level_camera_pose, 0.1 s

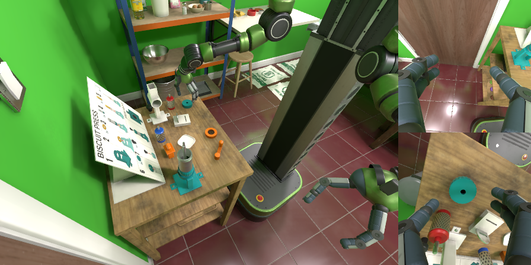R -60 599 776, 8 100 -6, 81 -10 -58, 84, tips 0 -51 146, 12 50 147, -12 50 147. L 286 420 119, -74 57 -35, -43 0 90, 82, tips 0 50 146, 12 -49 147, -12 -49 147. Base. Camera 662, 1 76 66, 100 -1 0
R485650444508600494581490442084t500500500i500500500m500500500 L572605280426557465457500590082t500500500i500500500m500500500 B500500500

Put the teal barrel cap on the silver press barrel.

R485651444508600494581490442082t500502500i500498500m500498500
